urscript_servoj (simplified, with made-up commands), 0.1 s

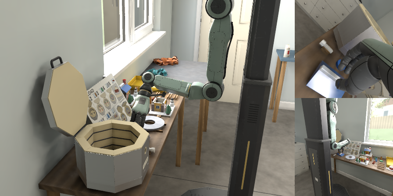R joints 4 -6 104 44 -94 -97, 422 124 82, 16 12 -98, -10 99 10, 23, tips 19 35 149, 31 77 150, 8 77 150, -13 49 79. Torso joints 722. Base. Camera -12 1526 846, 25 -89 -38, -96 -27 1
servoj([0.0669, -0.1077, 1.8184, 0.7659, -1.6468, -1.6989])
rq_move(204)
set_thumb([0.019, 0.035, 0.149])
set_index([0.031, 0.077, 0.150])
set_middle([0.008, 0.077, 0.150])
set_ring([-0.013, 0.049, 0.079])
set_torso([0.722])
set_base([0.000, 0.000, 0.0000])

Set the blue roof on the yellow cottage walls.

servoj([0.0582, -0.0992, 1.7898, 0.7705, -1.6424, -1.7204])
set_thumb([0.020, 0.035, 0.149])
set_ring([-0.013, 0.048, 0.079])
set_base([0.000, 0.000, -0.0002])
